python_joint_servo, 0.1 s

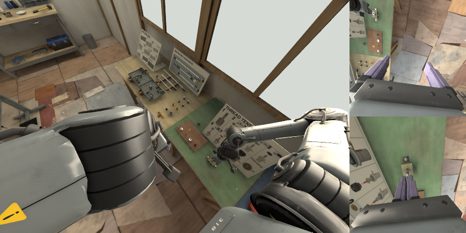R joints -9 78 -42 132 -55 -42 122, 172 -334 103, 0 0 -100, 0 100 0, 6. L joints 139 7 -104 117 -59 39 -155, 319 -31 490, 0 0 -100, 0 100 0, 94. Torso joints 622. Base. Camera 214 -40 879, 41 -30 -86, -60 -80 0
right.servo_j([-0.162, 1.365, -0.729, 2.312, -0.959, -0.729, 2.136])
right.gripper.move(0.006)
left.servo_j([2.420, 0.124, -1.821, 2.045, -1.022, 0.681, -2.705])
left.gripper.move(0.094)
torso.move(0.622)
base.move(0.000, 0.000, 0.000)

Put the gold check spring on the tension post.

right.servo_j([-0.149, 1.361, -0.721, 2.299, -0.977, -0.714, 2.151])
right.gripper.move(0.022)
